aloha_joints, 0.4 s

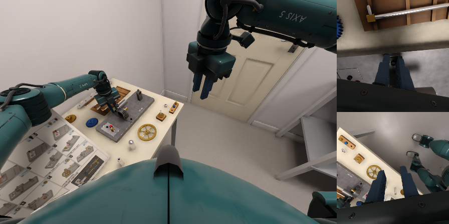R joints 101 33 -83 109 -76 99 -40, 395 -93 343, -1 1 -100, -88 -47 1, 28. L joints 72 28 -95 39 -86 72 52, 585 307 41, -6 -6 -100, 66 -75 1, 14. Torso joints 489. Base. Head 0 50. Camera 106 0 592, 64 0 -77, 0 -100 0
[1.253, 0.489, -1.650, 0.684, -1.502, 1.255, 0.903, 0.12, 1.760, 0.568, -1.440, 1.901, -1.332, 1.733, -0.696, 0.25, 0.489, 0.000, 0.000, 0.000, 0.001, 0.874]

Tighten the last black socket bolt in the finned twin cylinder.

[1.268, 0.576, -1.702, 0.831, -1.478, 1.159, 1.929, 0.12, 1.758, 0.568, -1.441, 1.902, -1.334, 1.732, -0.696, 0.25, 0.490, 0.000, 0.000, 0.000, 0.002, 0.874]
